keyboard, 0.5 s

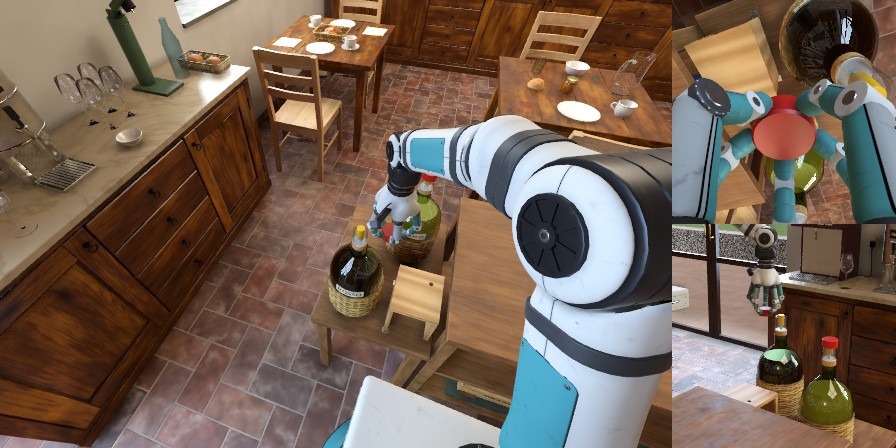R 143 608 484, 1 100 0, 1 0 100, 42, tips 0 -28 146, 27 -9 146, 17 24 146, -17 24 146, -28 -9 146. Camera 1041, 0 77 64, 100 0 0

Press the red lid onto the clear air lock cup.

> a67 f1 w36 x15
